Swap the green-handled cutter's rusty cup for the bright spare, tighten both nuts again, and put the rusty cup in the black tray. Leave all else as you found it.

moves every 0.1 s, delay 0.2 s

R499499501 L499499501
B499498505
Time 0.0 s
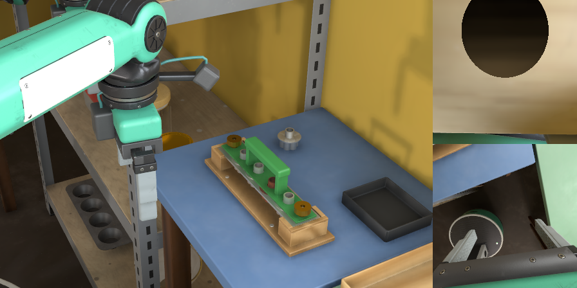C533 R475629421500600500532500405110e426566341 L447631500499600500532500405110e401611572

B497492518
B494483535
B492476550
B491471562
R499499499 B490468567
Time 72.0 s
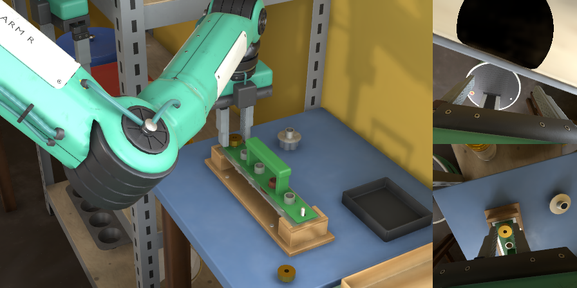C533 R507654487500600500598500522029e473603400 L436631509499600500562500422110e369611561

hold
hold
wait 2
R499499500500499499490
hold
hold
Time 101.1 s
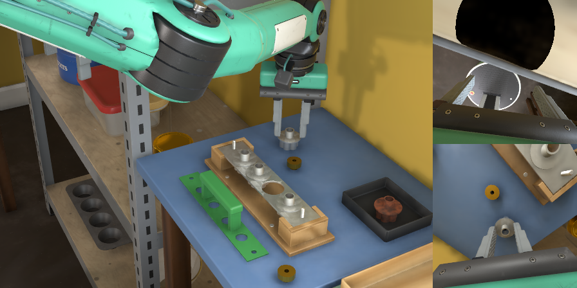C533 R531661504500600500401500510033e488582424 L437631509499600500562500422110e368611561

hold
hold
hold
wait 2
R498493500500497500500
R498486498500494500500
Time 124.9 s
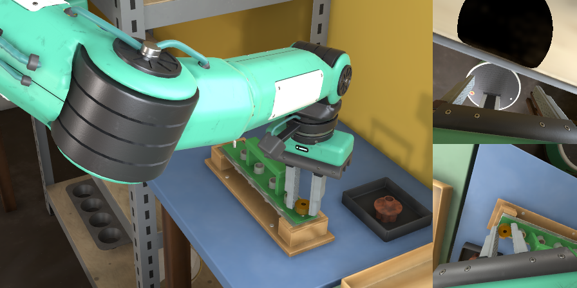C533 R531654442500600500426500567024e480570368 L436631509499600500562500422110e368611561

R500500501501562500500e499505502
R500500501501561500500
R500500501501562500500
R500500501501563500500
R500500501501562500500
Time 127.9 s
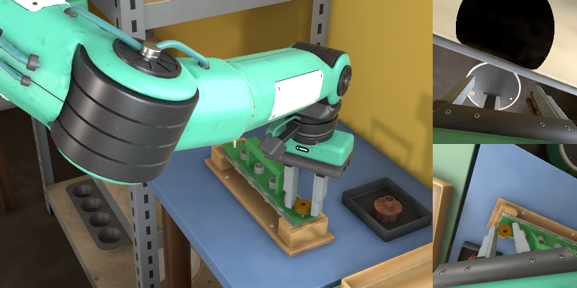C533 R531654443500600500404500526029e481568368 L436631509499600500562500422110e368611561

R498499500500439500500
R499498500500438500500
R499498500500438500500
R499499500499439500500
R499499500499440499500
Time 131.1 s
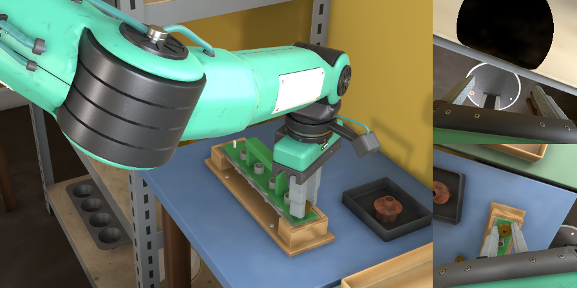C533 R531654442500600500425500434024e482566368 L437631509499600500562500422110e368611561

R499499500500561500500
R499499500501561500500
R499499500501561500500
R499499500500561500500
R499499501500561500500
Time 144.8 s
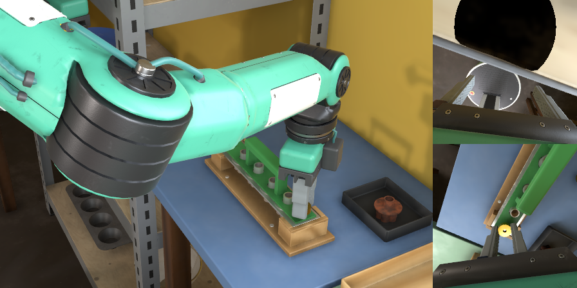C533 R531655442500600500558500581022e479573368 L437631509499600500562500422110e368611561

R499499501501561500500
R499499501501556500500
R499498501500536500500
R499498501500514500510
R499498501500503500506
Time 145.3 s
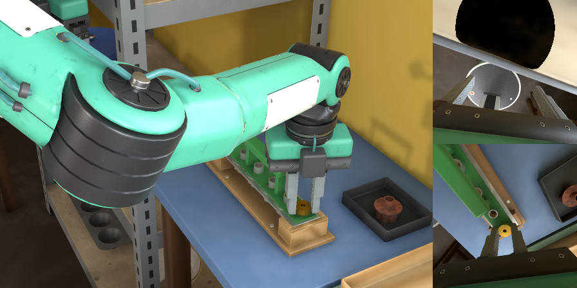C533 R531655442500600500600500498022e478575368 L436631509499600500562500422110e368611561

hold
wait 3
R499499500
hold
hold
R499491500500475499500
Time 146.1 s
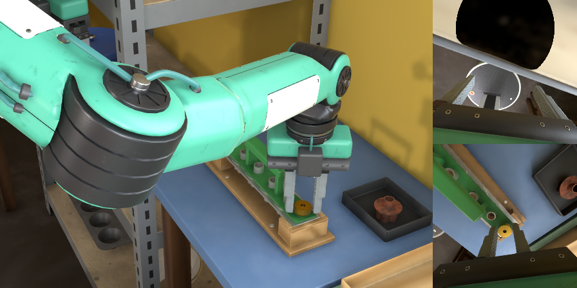C533 R531655443500600500600500495028e478576368 L436631509499600500562500422110e368611561

R498482501500451499503
R498472504500441500500
R498468510500440500500
R499470525500439500500
R500479540499439500500
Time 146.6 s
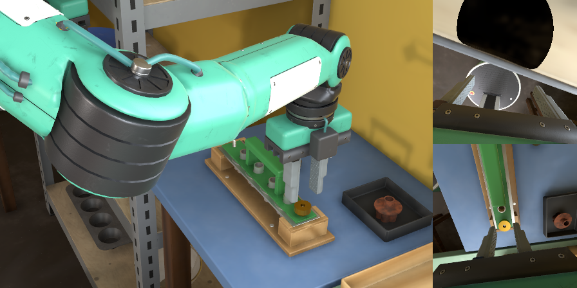C533 R531645445500600500574499567031e480570367 L436631509499600500562500422110e368611561

R500493550499439500500e517508541
R501506551500440500504e516509545
R501516549500440499500
R500523547500439499500
R500528542500440499500
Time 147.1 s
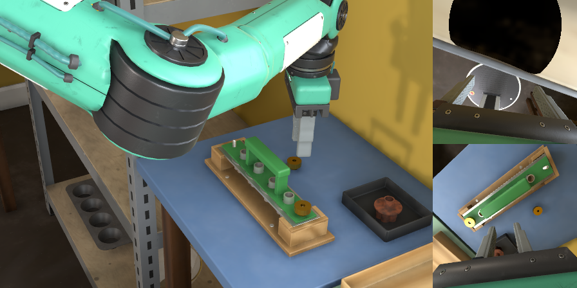C533 R532644469500600500472500596035e487574387 L437631509499600500562500422110e368611561

R500530538500439499500
R500526527500440499500
R500521518500443499500
R500511508500465499500
R499503503501486500500
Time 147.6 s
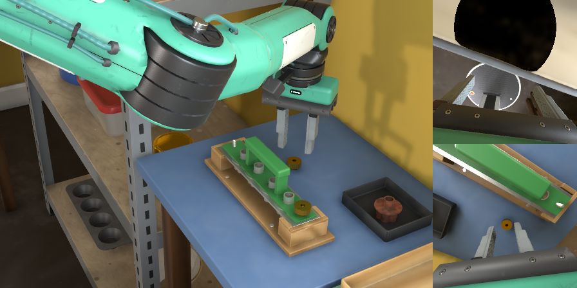C533 R532658486500600500402500521035e489579405 L437631509499600500562500422110e368611561

hold
hold
R498503500
R498508499
R498511499
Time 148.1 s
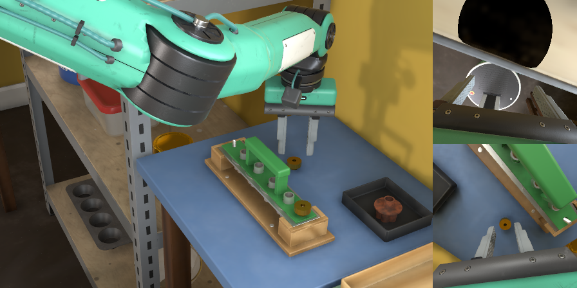C533 R532659487500600501400500508035e489579406 L436631509499600500562500422110e368611561

R499511500
R499510500
R499507500
R498503500499500499500
hold
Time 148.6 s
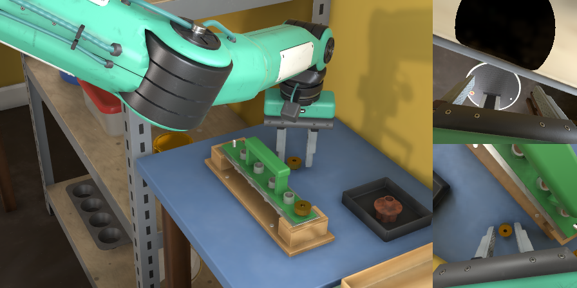C533 R532665487500600500400500508035e488581408 L436631509499600500562500422110e368611561

R499498500
hold
R499498500500500500482
hold
hold
hold
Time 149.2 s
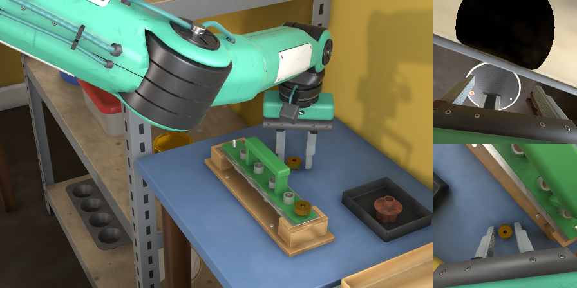C533 R532666487500600500400500508023e488581408 L436631509499600500562500422110e368611561

hold
R499499500500500500492
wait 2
R499493500500477500500
R498487500500454500500
R497481500500443500500
R493478501500442500500
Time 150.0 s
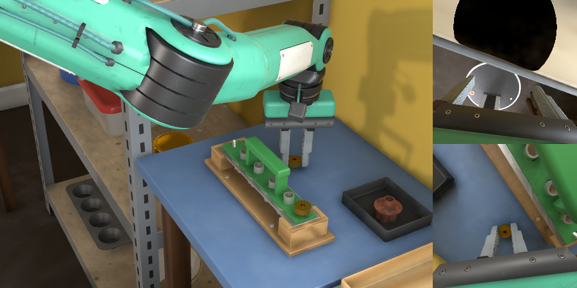C533 R532663487500600500403500476022e489579407 L437631509499600500562500422110e368611561

R485475501500440500500
R476474501500439500500
R468478502499439500500
R464482503499440500500
R463487502499440500500
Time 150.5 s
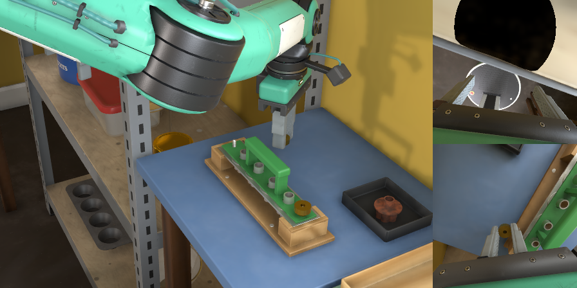C533 R523652487501600500476501403022e492572401 L436631509499600500562500422110e368611561

R466490502500441501500
R473493502500442501500
R480496502499446500500
R489498501499466500500
R496498500500487500500
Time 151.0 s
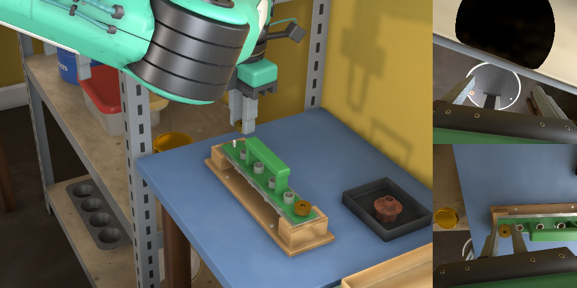C533 R508647488500600500573500432022e492568398 L436631509499600500562500422110e368611561

hold
R499499500
hold
R497501500500498500500
R497503499500495500500
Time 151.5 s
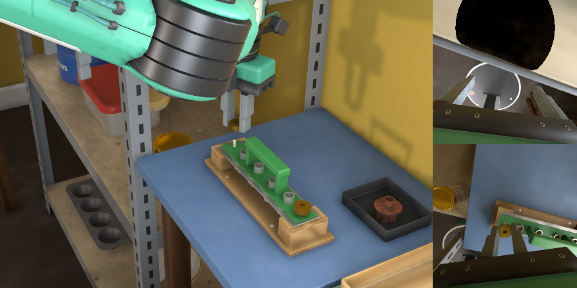C533 R508647488500600500581500441022e493567398 L437631509499600500562500422110e368611561

R496504498500493500500
R497504498500495500500
R498504499
R499504500
R499504500500499499500
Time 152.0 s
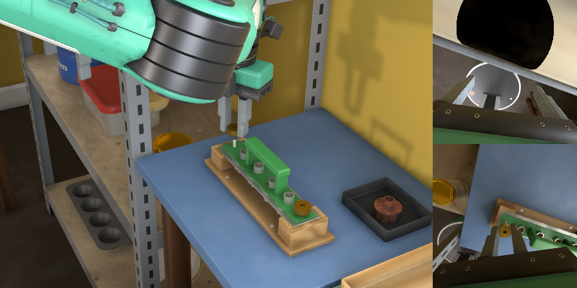C533 R507650488500600500585500447022e492568398 L436631509499600500562500422110e368611561

R499504500
R499505500500500500500
R499504500
R499499500
hold
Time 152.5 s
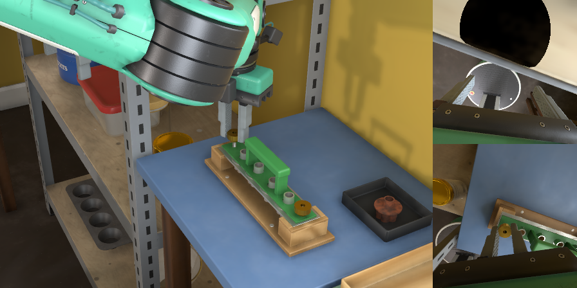C533 R507652488500600500585500448022e492569398 L436631509499600500562500422110e368611561

hold
hold
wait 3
R498499501
hold
hold
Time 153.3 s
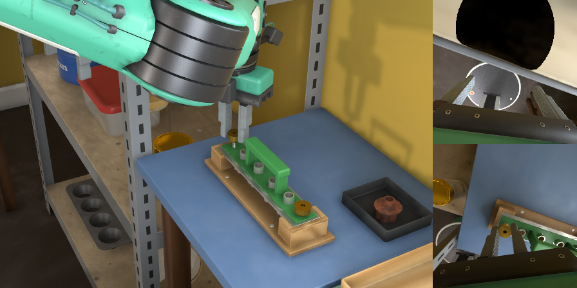C533 R507652488500600500585500448022e492569398 L437631509499600500562500422110e368611561

R498499499
R499499499
R500499499
R500499500
R500499501
R499499501
R498498501
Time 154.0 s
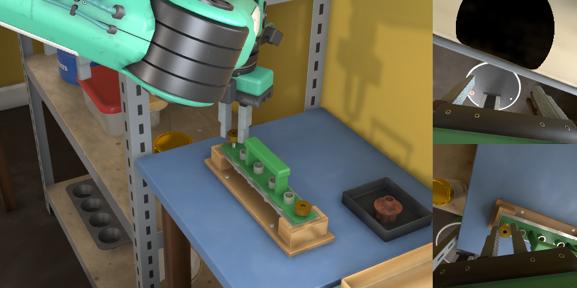C533 R507652488500600500585500448022e492569398 L436631509499600500562500422110e368611561

hold
R498499499
R499502499
R499504500
R499505500
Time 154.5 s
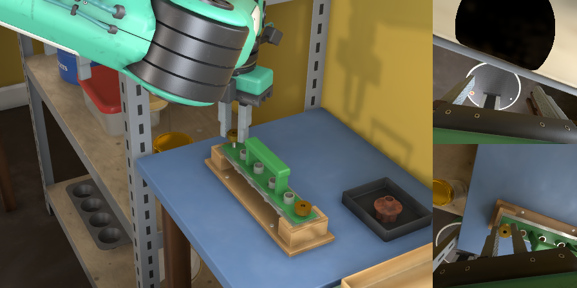C533 R507652488500600500585500448022e492569398 L436631509499600500562500422110e368611561

R499504500
R499502500
hold
hold
R498503500500525500500
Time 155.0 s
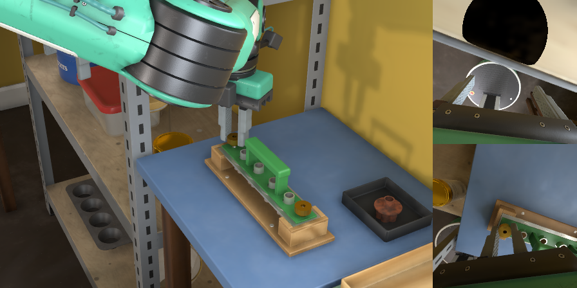C533 R507654488500600500585500448022e492570399 L436631509499600500562500422110e368611561

R498503500500550500500
R498503500500560500500
R498503500500561500500
R498503500500562500500
R498503500500561500500
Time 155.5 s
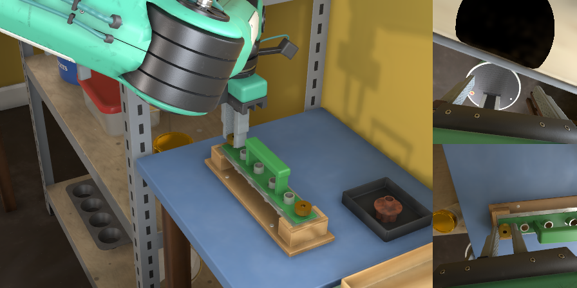C533 R507654488501600500534500406022e491573398 L436631509499600500562500422110e368611561

R498503500500561500500
R498503501501562500500
R498503501501561500500
R498503501500562500500
R498503501501562500500
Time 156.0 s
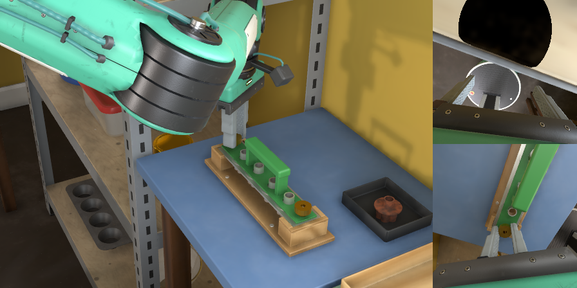C533 R507654487500600500430500428022e488578397 L436631509499600500562500422110e368611561

R498503501501562500500
R498503501500562500500
R498503501500562500500
R498503501501562500500
R499503501501561500500
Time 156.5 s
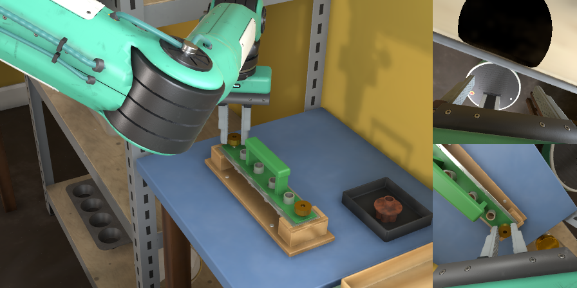C533 R507654487500600500405500531022e485584397 L436631509499600500562500422110e368611561

R499503501500562500500
R499503501500562500500
R498503501500562499500
R499503501500561499500
R499503501501561500500
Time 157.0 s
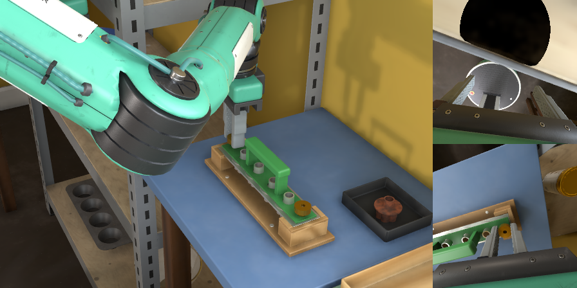C533 R507654487500600500487500599022e481590397 L436631509499600500562500422110e368611561

R498503501501561500500e486520505
R498503501501562500500
R498503502501558500500
R498503501500537500500
R498503501500514500510
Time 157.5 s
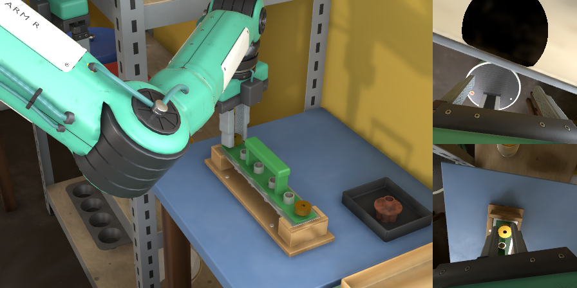C533 R507654487500600500583500556022e475599399 L436631509499600500562500422110e368611561

R498503501500503500506
hold
hold
R499498500501496499500
R499497500500475499500
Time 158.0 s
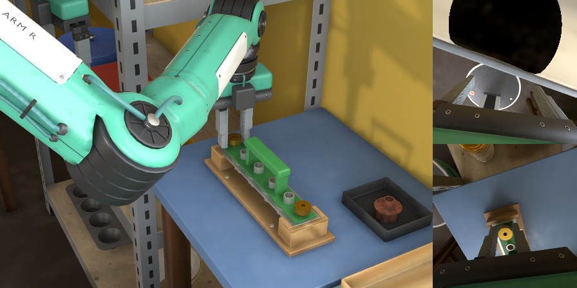C533 R507655488500600500593501536028e474600400 L437631510499600500562500422110e368611561

R499497500500453500500
R499497500500441500500
R499499499500439500500
R499499499500439500500
R499499500500439500500
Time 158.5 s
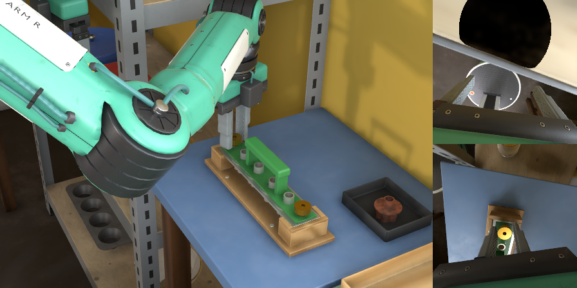C533 R507655488500600500549500587028e479594398 L437631509499600500562500422110e368611561

R499499500500439500500
R499498500500440500500
R499498500500439500500
R499499499500440500500
R498499500500439500500
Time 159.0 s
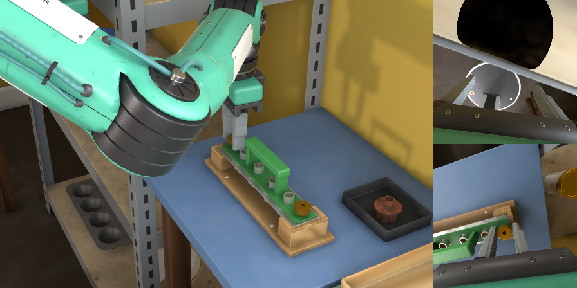C533 R507655488500600500444500583028e484586397 L436631509499600500562500422110e368611561

R499498500500439500500
R499499500500439500500
R499499500500439500500
R499499500500439500500
R499499500500440500500
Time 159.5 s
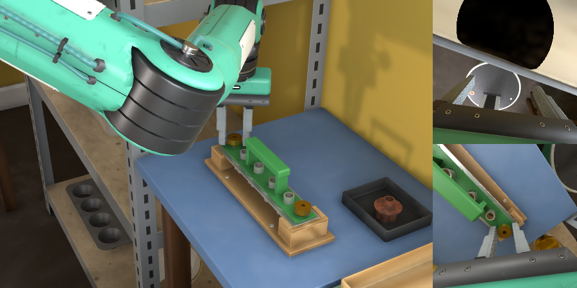C533 R507655488500600500401500485028e487580397 L436631509499600500562500422110e368611561

R499498500500440500500
R498498500500438500500
R499498500500438500500
R499499499500439500500
R499499500500439500500
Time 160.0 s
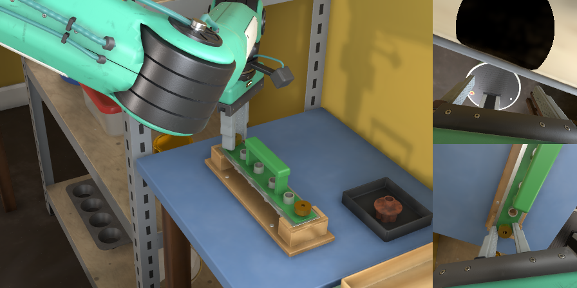C533 R507655488500600500470500405028e489575398 L436631509499600500562500422110e368611561

R498499500500440500500
R499499500500440500500
R499499500500443500500
R499498500500463500500
R499499500500486500489
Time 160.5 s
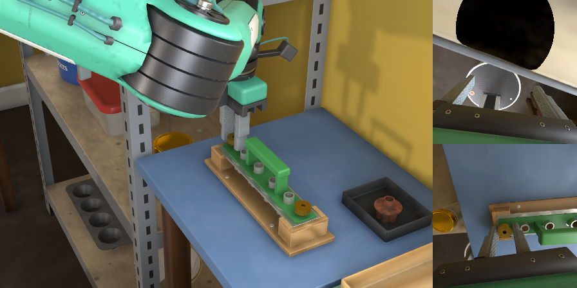C533 R507655488500600500572500431028e491571399 L436631509499600500562500422110e368611561

hold
R499499500
hold
R499499500500501499491
hold
hold
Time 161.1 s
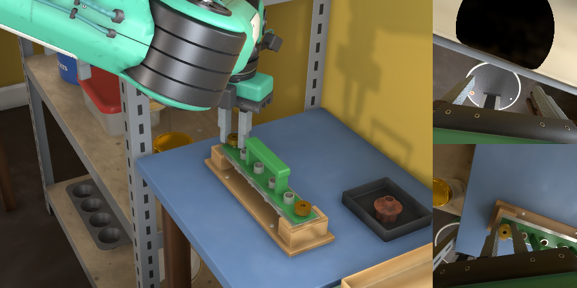C533 R507655488500600500585500448023e491571399 L436631509499600500562500422110e368611561

R499499501500524500500
R499499501500549500500
R500499501500560500500
R500499501500561500500
R500499501500562500500
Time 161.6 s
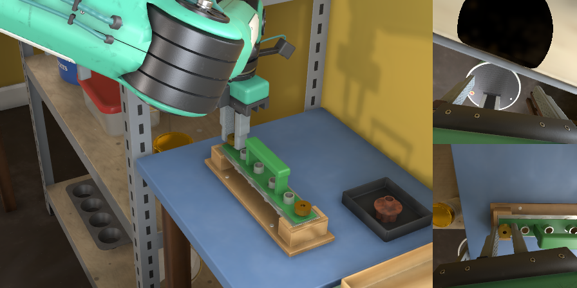C533 R507655488500600500544500410023e491573398 L436631509499600500562500422110e368611561

R500499501500561500500
R500499501500562500500
R500499501500562499500
R499499501500562499500
R499499501501561500500
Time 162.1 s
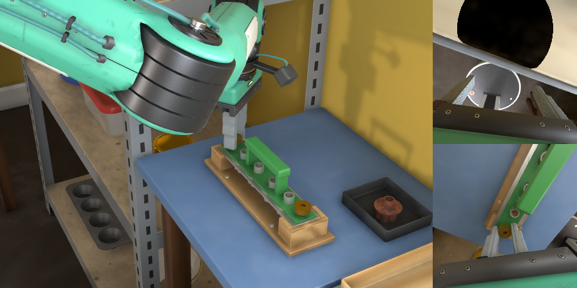C533 R507655488500600500438500421023e488578398 L436631509499600500562500422110e368611561

R499499501501561500500
R499499501500561500500
R499499501500562500500
R499499501500561500500
R499499501500561500500
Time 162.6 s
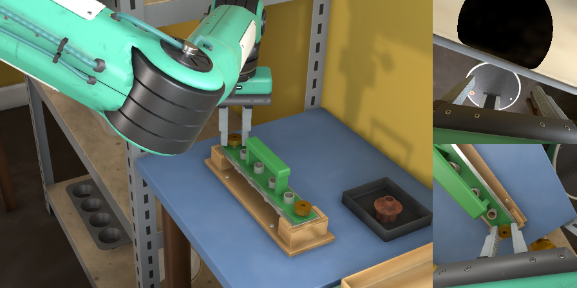C533 R507655488500600500402500521023e485583397 L437631509499600500562500422110e368611561

R499499501500561500500
R499499501501561499500
R499499502501560499500
R499499502501560500500
R499499502501561500500
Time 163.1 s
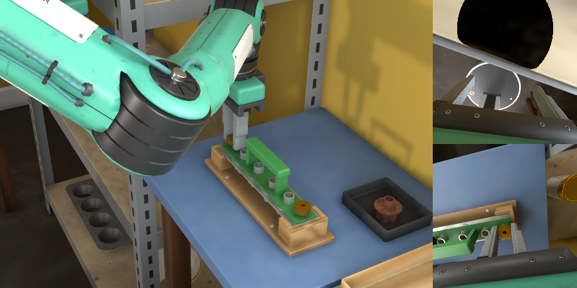C533 R507655488500600500476500597023e482589398 L436631509499600500562500422110e368611561

R499499502501561500500
R499499502501561500500
R499499503501562499500
R499499503501558499500
R499499503501536500500
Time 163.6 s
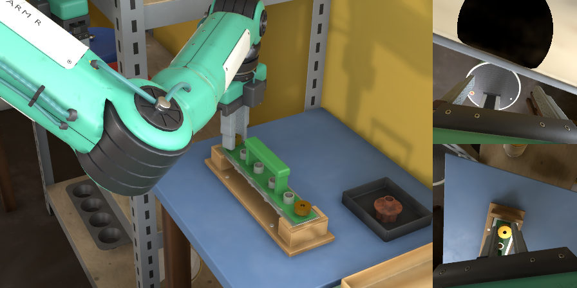C533 R507655487500600499577500564023e477597399 L436631509499600500562500422110e368611561

R499499503501514500510
R499499502500502500506
hold
hold
R499498499500496499500
